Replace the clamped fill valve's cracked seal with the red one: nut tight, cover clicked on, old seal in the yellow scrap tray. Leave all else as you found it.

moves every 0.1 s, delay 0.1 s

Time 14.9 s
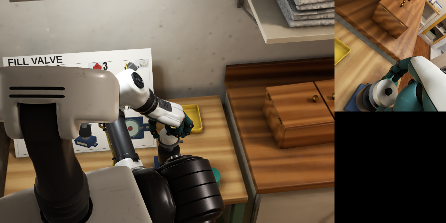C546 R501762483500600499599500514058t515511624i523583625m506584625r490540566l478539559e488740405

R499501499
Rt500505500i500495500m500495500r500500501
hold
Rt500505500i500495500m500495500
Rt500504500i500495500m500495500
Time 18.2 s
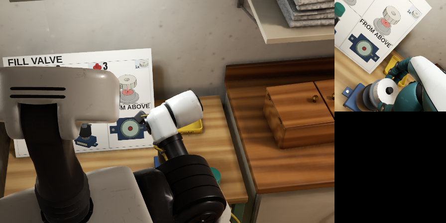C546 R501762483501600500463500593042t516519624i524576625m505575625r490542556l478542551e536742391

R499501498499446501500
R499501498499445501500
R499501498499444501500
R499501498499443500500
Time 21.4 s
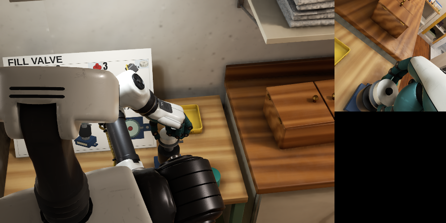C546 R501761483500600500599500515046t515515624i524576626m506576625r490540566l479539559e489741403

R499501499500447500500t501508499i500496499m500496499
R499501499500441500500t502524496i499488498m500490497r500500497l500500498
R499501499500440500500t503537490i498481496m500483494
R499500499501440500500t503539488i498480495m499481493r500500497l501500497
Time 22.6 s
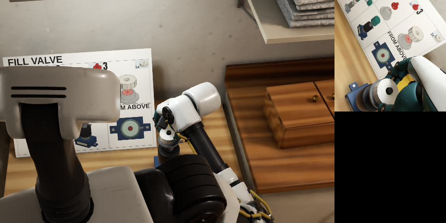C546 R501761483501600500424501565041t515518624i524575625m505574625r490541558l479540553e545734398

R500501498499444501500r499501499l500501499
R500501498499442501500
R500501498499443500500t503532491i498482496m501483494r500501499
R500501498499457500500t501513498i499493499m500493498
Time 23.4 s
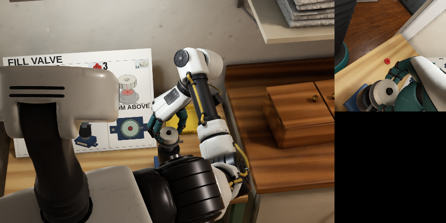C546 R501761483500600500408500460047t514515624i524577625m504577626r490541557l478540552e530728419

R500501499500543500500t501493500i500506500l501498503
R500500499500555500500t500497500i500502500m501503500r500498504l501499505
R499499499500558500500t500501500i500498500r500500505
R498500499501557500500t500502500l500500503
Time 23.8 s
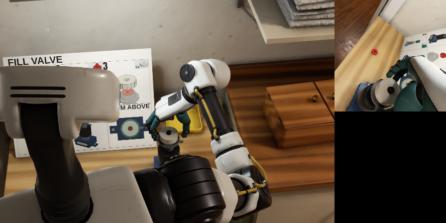C546 R501762482501600499401501517061t515509624i524584626m506584626r491539562l479539557e544731405

R497500500501556501500r500501503
R497500500501556501500l500500502
R498499500501554500500
R498500500501553500500
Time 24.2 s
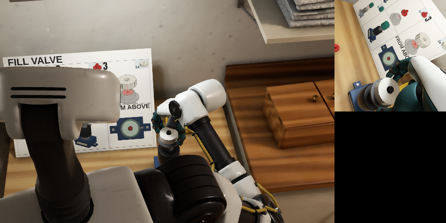C546 R501762482500600499441501581058t515510624i524583626m506584626r491540565l479539559e539740392

R498500500501553500500
R498500500501553499500
R499499500500556499500
R498500500500558499500
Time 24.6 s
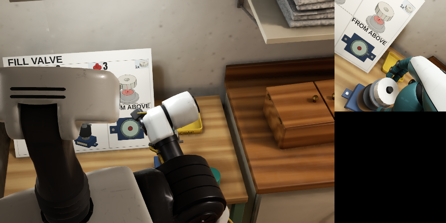C546 R501762482499600500511500599058t515510624i524583626m506584626r491540566l479539560e511748388

R498500500500560499500
R498500500500560499500
R498499500500560499500
R498499500500556499500t500505500i500495500m501495500
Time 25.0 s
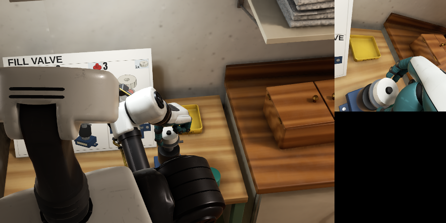C546 R501762482499600500581501559058t515510624i524583626m506584626r491540566l479539560e492745397

R499499500500540499500
R499499500500521499500i500495500m500494500
R499499500500508499500t500504500i500495500m500494500
Rt500499500i500494500m500494500
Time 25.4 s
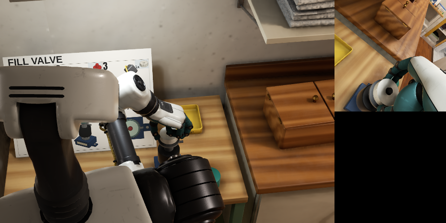C546 R501761482500600500599500515048t515514625i524577626m506578626r491540566l479539560e488740404

Ri500498500m500494500
Rt501509499i499495499m500495498l500500499
Rt502525495i499488497m499489496r499500498l500500498
R498500499500486500500t504538489i498481495m499482493r500500497l501500497
R499500499500463500500t504539488i498480495m499481493r500500497
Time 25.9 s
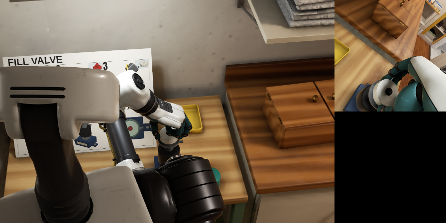C546 R501761483500600500599500515043t514516624i524574625m506574625r490540564l479539558e488741403

R499500499500446501500t504539487i498478494m500479492r500500497l501501497
R500500499500442500500r500500497
R499500499501441500500r500500497l500500498
R499500499501440500500t504539487r500500497l500500498
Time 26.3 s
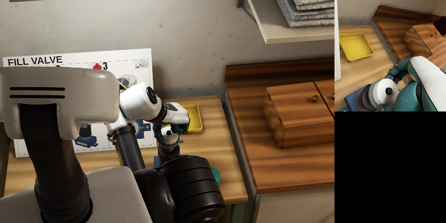C546 R501761483500600499564500576042t514517624i525574625m506574625r490540561l479540555e499748391

R499500499501441500500
R499500499500444500500r500501498l500501498
R498500498500445501500
R499500498500447501500
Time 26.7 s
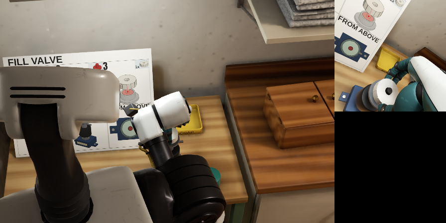C546 R501761483501600500489500599042t514518624i525574625m507574625r490541558l479540553e526746389

R499500498500448501500r499501499l500501499
R499501497499446501500
R499501497499445501500
R500501497499444501500t506539487r500501499l500501499
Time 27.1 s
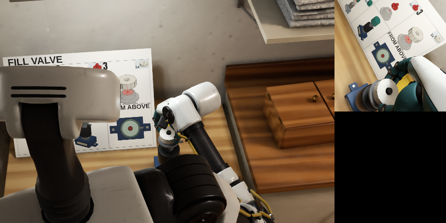C546 R500761483501600500424501565042t513518624i525574625m507574625r490542557l478541552e545734398

R500500498499443501500
R500501498499442500500
R500501497500443500500t505532491i497482496m499483494
R500500497499457501500t501513498i499493499m500493498
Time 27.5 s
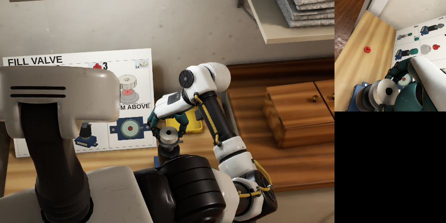C546 R500761483501600501400501491042t514518624i524574625m506574625r490542556l478542551e535729414

R501500498499476500500t499499500i500501500m500501500
R501500498500490500500t499498500i501503500m501503500
R501500498500499500500t500496500i501505500m500505500
R501501498500521499500t501492500i500509500m500509500r500499502l501498502
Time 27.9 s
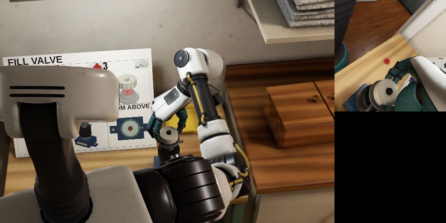C546 R500761483499600500408500460047t513515624i524577625m506577625r490542556l478542551e530728419

R500501499500543499500t502494500i499506500r500498506l500499503
R499500499500555500500t502498500i499502500m500503500r500500505l500499504
R498499499500558501500m500499500r500499503l500499503
R498500499500557501500r500500502l501498504
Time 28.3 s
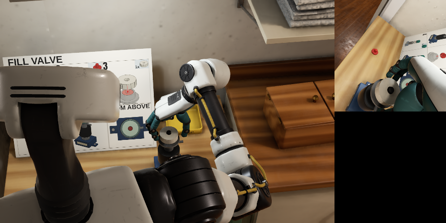C546 R501761482501600499401501516060t515509624i524583625m506584625r490541561l478541554e544731405

R498500499501557501500t500501500r500500502
R498500500501555501500r500500502l501499503
R498500500501554500500r500500502
R498500500501553500500r500500502
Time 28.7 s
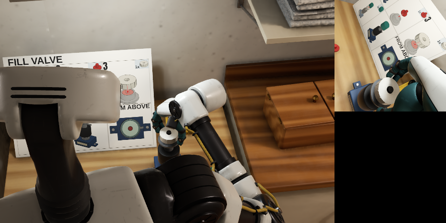C546 R501761482500600499441501581058t515510624i524583626m506583626r490541564l479539558e539740392

R498500500501553499500r500500502l500500501
R498500500500553499500
R498500500500556499500
R499500500500559499500
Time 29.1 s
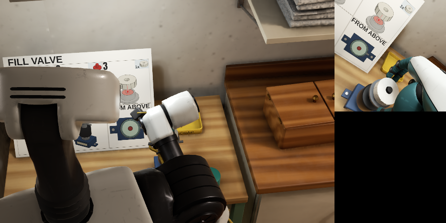C546 R501761482499600499511501599058t515510624i524583626m506583626r490541566l479539560e511748389

R498500500500559499500
R498500500500559499500
R498500500500560499500
R498499500500556499500t500505500i500495500m500495500
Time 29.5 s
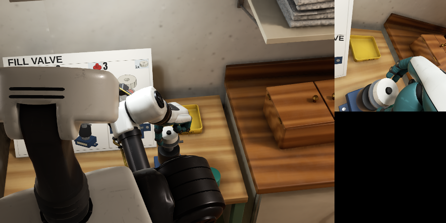C546 R501761482499600500581501559058t515510624i524583626m506583626r490541566l479539560e492745397

R498499500500540499500
R499499500500522499500t500505500i500495500m500495500
Rt500504500i500495500m500495500
R500499499500497500500t500504500i500495500m500494500
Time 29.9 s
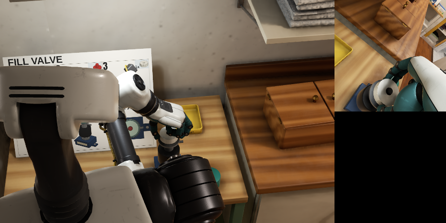C546 R501761483500600500599500515048t515515624i524577626m506578626r490541566l479539560e488740405

R499500499500475500500t500499500i500499500m500494500
R499501499500454500500t500508499i499496499m500496499
R499501499500443500500t501524495i499488497m500490496r500500498l500501498
R499500499500440500500t503537489i498481495m500484493r500500497l501500497
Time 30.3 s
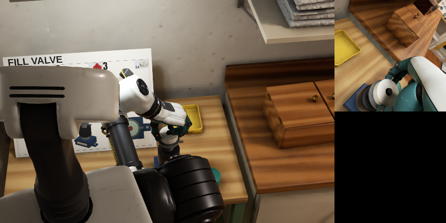C546 R501761483500600499585501553044t515516624i524576625m506574626r490541566l479539560e493746395

R499500499501440500500t503539487i498479495m500482493r500500497l501500497
R499500499501441500500t503539487i498478495m499481493r500500497l501501497
R499500499501443500500r500500497l501500497
R499500499501444501500t502538487r500500497l500500498
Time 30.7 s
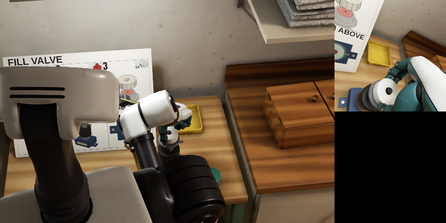C546 R501761483501600499518501598041t516518624i525575625m506574625r490541562l479540556e515748389

R499500498500446501500r500500497l500500498
R499500498500448501500
R499500498500447501500r500501497l500501498
R499500498500445501500
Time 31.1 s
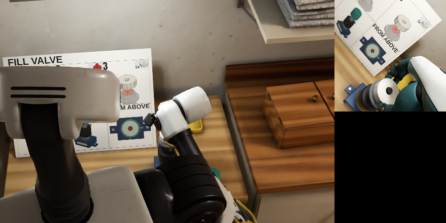C546 R501761483501600500446500584041t515519624i525575625m505574625r490540559l479540553e541738394

R500500498499443501500
R500500498499443501500i497478494m501480493r499501499l500501499
R500500499500443501500
R500500499500442500500
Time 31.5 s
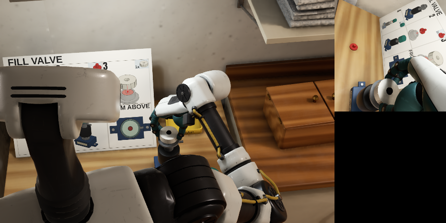C546 R501761483501600500402501521041t513519624i525575625m506575625r490542557l478541551e542730408

R500500498500449500500t503522495i498488498m500488497
R500500498499466500500t500502500i500499500m499499500
R500500498499483500500t500498500i500502500m499502500
Rt500497500i500504500m500504500
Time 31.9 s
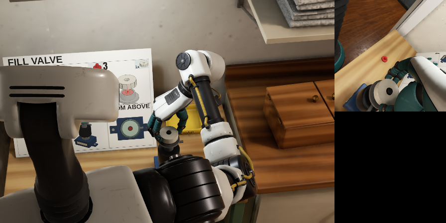C546 R500761483500600500407500462044t513517624i525576626m506576626r490542556l478541551e530728419

R500500499500509500500t501491500i500509500m500508500r500500502l500499502
R499500499500533500500t502492500i499507500m501509500r500499504l500499503
R500500499500551500500t502496500i499503500m501504500
R499500498500557500500t501500500m501500500r500499506l501499505
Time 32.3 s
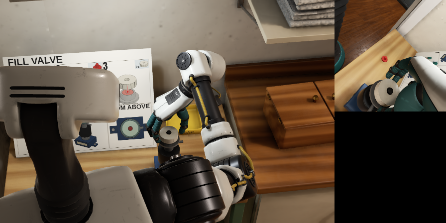C546 R501761483501600499401501487061t514509624i524584626m506585626r490541559l478540553e539730411

R498500499501557500500t501502500m500498500
R497500499501557500500r500500504l501499504
R498500500501556501500r500500502l500500502
R498500500501554501500
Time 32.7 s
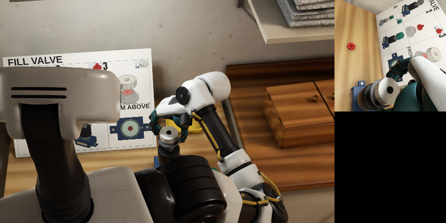C546 R501761482501600499421501561058t515510624i524583626m506583626r490540565l479539558e545735396

R498500500501554500500r500500501l500500501
R498500500501553500500
R498500500501552499500
R499500500500554499500
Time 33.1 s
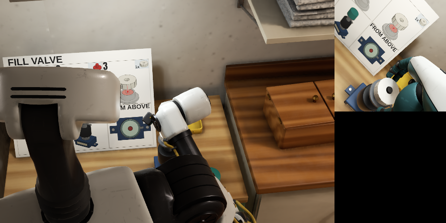C546 R501761482499600500483500599058t515511624i524583626m506583626r490540566l478539560e523747389

R498500499499557499500
R498500500500559499500
R498500500500560499500
R498500500500560499500
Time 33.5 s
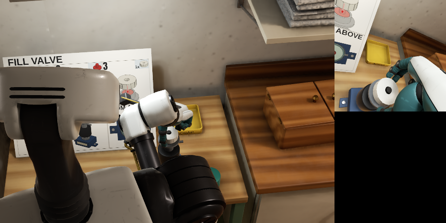C546 R501761482499600500559501581058t515511624i524583626m506583626r490540566l478539560e497747393

R498500500499560499500t500502500i500499500m500498500
R498499500500548498500t500505500i500495500m500495500
R499499500500530498500t500505500m500495500
R499500499500514499500t500505500i500495500m500495500
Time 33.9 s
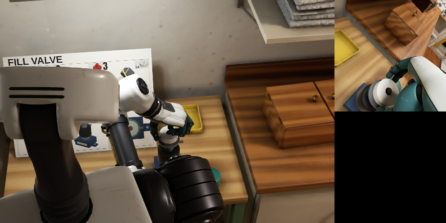C546 R501761483500600500598500522052t515514624i524580626m506580626r490540566l478539560e488741404

Rt500504500i500495500m500494500
R499499499500501500500t500499500i500494500m500494500
Ri500494500m500499500
R499500500t501510499i499495499m500495498r500500499l500500499
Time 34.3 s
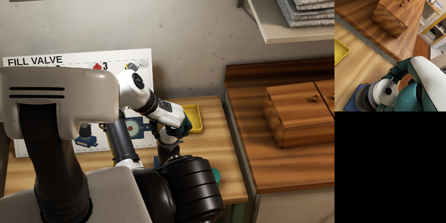C546 R501761482500600500599500514046t515514624i524576626m506575626r490540566l478539560e488740405

R499500500500495500500t502526495i499488497m500488496r500500497l501500498
R499501499500475500500t503538489i498481495m500482493l501500497
R499500499500454501500t503539488i498480495m499481493r500500497
R499500499500442500500t504540487i497479494m499479493r500500497l501501497
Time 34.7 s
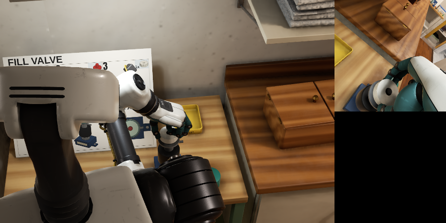C546 R501761483500600500594500535042t515517624i524574625m506574625r490540563l479539557e491744399

R499500499501441500500
R499500499501440500500i498478494m500480493r500500497l500501498
R499500499501440500500l500500498
R499500498501442500500r500501497l500500498
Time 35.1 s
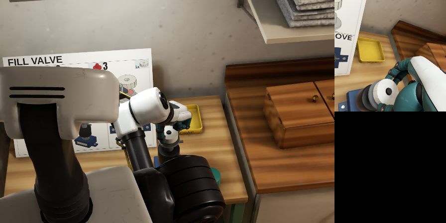C546 R501761483500600499537500593041t515517624i524574625m505573625r490540560l479540554e508748389

R499500498500445501500
R499501498500447501500t503539487r500501498l500501498
R499501498500447501500
R499501498500446501500
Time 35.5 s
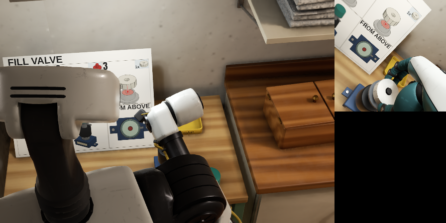C546 R501761483501600500462500592041t515518624i525574625m505574625r490541557l479541552e536741392

R500501498499445501500r500501499l500501499
R500501498499445501500
R500501498499444501500
R500501498500443501500
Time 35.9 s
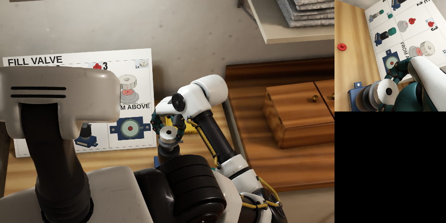C546 R500761483501600500408501540041t514518624i525574625m505574625r490542556l478542551e545731404

R501501498500441500500
R500501498499449500500t502523495i498488498m501488497
R500500498499467500500t500502500i500499500m500499500
R500500498499483500500t500498500i500502500m500502500
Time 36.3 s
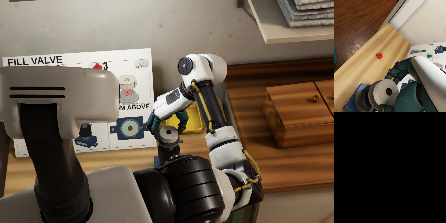C546 R500761483500600500405500468042t514517624i525574625m506574626r490542556l478542551e531728418

Rt500497500i500504500m499503500
R500501499500509500500t501492500i500509500m500508500r500499502l500499501
R500501499500533500500t502492500m501509500r500500504l500499504
R500500499500551500500t501496500i499504500m501505500r500499503l500499503
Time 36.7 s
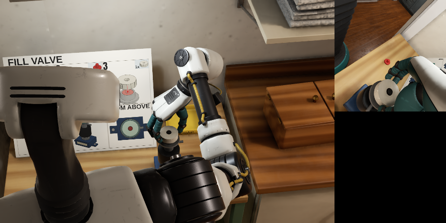C546 R501761483500600500405500469055t514511624i525581626m505581626r490542557l478541551e535729415

R500500498500557500500t501501500i499500500r500499506l501499505
R498500499501557500500m501499500l500500503
R497500499501556501500r500499505l500500503
R497499500501556501500r500500502
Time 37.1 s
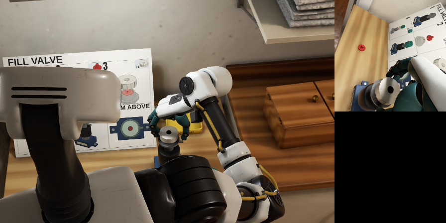C546 R501761482501600499411501545059t515510624i524583626m506584626r490540564l478540557e546733399

R498499500501554500500r500500502l501499503
R498500500501553500500l501499502
R498500500501553500500
R499500500500553500500
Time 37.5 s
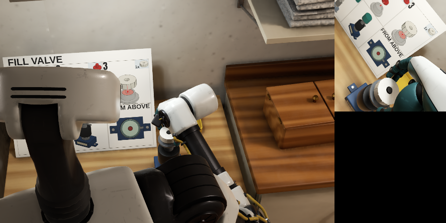C546 R501761482500600500465500594058t515510624i524583626m507583626r490540566l479539559e530744390

R499500500500555499500
R498501500500557499500
R497500500500559499500
R498500500499560499500
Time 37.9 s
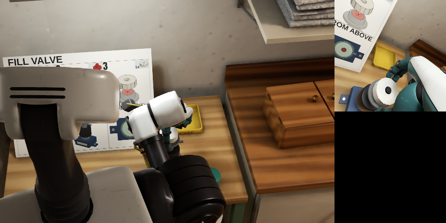C546 R501761482499600500541501591058t515510624i524583626m507583626r490540566l479539559e502748390

R498500500499560499500
R498500500500559499500t500501500i500499500m500498500
R498499500500548498500t500505500i500495500m500494500
R499498500500530498500
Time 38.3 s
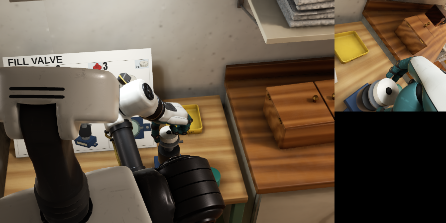C546 R501761482499600500594501533057t515511624i524582626m507582626r490540566l479539559e489742402

R499499499500514499500t500505500i500495500m500494499
R499500499500505500500t500504500i500495500m500494499
R499500499500487500500t500499500i500494500m500494500
R500500499500463500500t500499500i500499500m500499500
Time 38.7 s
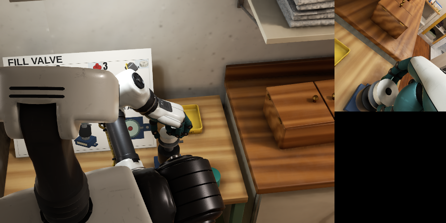C546 R501760483500600500599500515046t515515625i524576626m507576625r490540566l479539559e488741404

R499501499500446500500t501516498i499492499m499493498r500500498l500500499
R499501499500441500500t502532492i498485496m499486495r500500497l500500497
R499500499500441500500t503539487i498479494m499481493
R499500499501440500500t503537488r500500497l501501497
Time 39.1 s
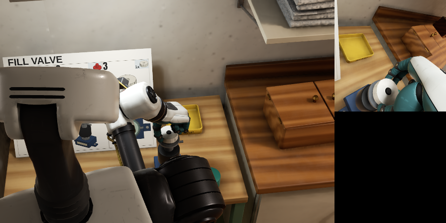C546 R501761482500600499564501577042t515518624i523575626m506574625r490540564l479539557e499748391

R499500500501442500500t503538487i498477494m500480493r500500497
R499500499501443501500l501501498
R498500499500446501500r500500497l500500498
R498500499500448501500
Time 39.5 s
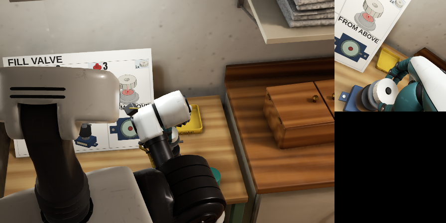C546 R501761483501600500488500599041t515519624i523576625m506574625r491540561l479540555e527745390

R498500498500448501500r499500497l500500498
R499500498499446501500
R499500498499445501500
R500501498499444501500i498477494r500501499l500501499
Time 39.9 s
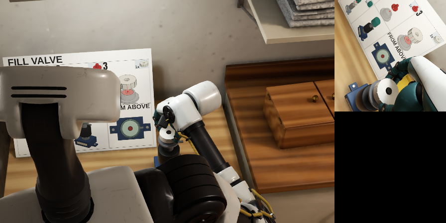C546 R501760483501600500424501565041t513519624i523575625m506574625r490540558l479540552e545734398

R500501498500443501500
R500500498499442501500
R500500498499443500500t506538487r500501499l500501499
R500500498499458500500
